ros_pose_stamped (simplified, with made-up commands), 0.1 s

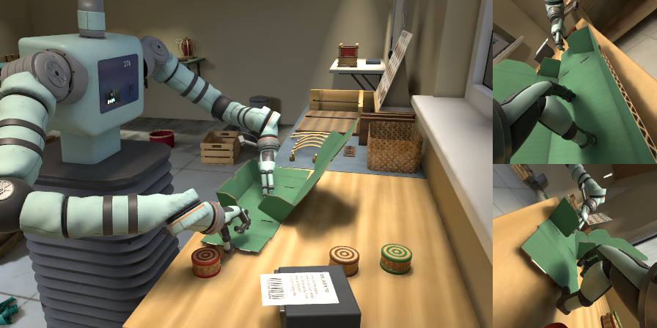R 483 -207 819, 33 26 -91, 22 91 34, 31, tips 16 9 91, 13 69 92, 5 36 63. L 476 64 814, 1 -1 -100, -32 95 -2, 75, tips 12 3 103, 18 -85 105, 4 -85 105. Base. Camera 702 -930 1279, -25 90 -35, 96 26 -2
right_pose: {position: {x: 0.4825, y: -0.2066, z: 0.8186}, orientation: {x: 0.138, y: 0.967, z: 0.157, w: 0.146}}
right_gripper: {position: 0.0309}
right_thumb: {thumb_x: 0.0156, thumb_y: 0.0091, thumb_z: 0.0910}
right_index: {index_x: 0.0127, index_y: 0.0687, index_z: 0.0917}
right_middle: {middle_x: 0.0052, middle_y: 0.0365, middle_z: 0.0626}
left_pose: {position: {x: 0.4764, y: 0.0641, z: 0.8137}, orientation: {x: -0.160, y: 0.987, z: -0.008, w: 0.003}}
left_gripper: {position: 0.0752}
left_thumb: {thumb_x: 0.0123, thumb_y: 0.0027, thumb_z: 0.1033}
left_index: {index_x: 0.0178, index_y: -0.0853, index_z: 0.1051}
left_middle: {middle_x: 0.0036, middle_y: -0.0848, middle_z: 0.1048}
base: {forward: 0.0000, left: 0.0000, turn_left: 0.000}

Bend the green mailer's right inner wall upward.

right_pose: {position: {x: 0.4837, y: -0.2030, z: 0.8281}, orientation: {x: 0.142, y: 0.959, z: 0.194, w: 0.149}}
right_gripper: {position: 0.0299}
right_thumb: {thumb_x: 0.0145, thumb_y: 0.0103, thumb_z: 0.0910}
right_index: {index_x: 0.0125, index_y: 0.0688, index_z: 0.0918}
right_middle: {middle_x: 0.0052, middle_y: 0.0370, middle_z: 0.0628}
left_pose: {position: {x: 0.4778, y: 0.0680, z: 0.8025}, orientation: {x: -0.157, y: 0.988, z: -0.007, w: 0.003}}
left_gripper: {position: 0.0598}
left_thumb: {thumb_x: 0.0063, thumb_y: 0.0012, thumb_z: 0.1027}
left_index: {index_x: 0.0180, index_y: -0.0851, index_z: 0.1050}
left_middle: {middle_x: 0.0030, middle_y: -0.0767, middle_z: 0.1059}
base: {forward: 0.0001, left: -0.0001, turn_left: 0.000}
